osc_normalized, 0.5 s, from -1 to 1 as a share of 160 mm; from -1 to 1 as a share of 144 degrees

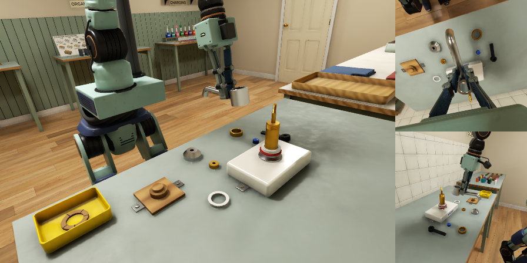R 438 153 189, 24 0 -97, 0 100 0, 18. Base. Camera 862 -307 374, -70 57 -44, 65 75 -6

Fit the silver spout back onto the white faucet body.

[0.504, 0.007, 0.339, -0.004, 0.071, 0.001, 1.00, 0.000, 0.000, 0.000]
